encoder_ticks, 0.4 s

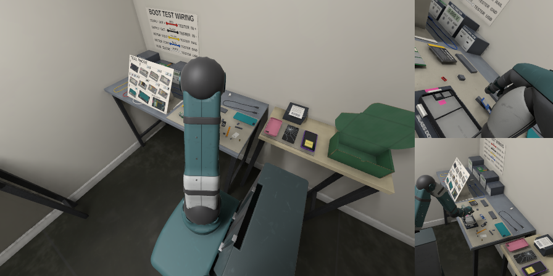R joints 61 22 132 -32 6, 331 -454 916, 22 -27 -94, 38 -86 34, 69, tips 15 -11 123, 15 101 125, 6 43 75. Torso joints 592. Base. Head -59 50. Camera -21 107 1540, 33 -55 -77, -86 -51 0
2744,2304,3553,1683,2117,69,15,-11,123,15,101,125,6,43,75,592,0,0,2048,1373,2618

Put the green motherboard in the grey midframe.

2724,2339,3497,1722,2307,50,15,3,124,15,90,125,6,43,74,592,0,0,2048,1374,2618
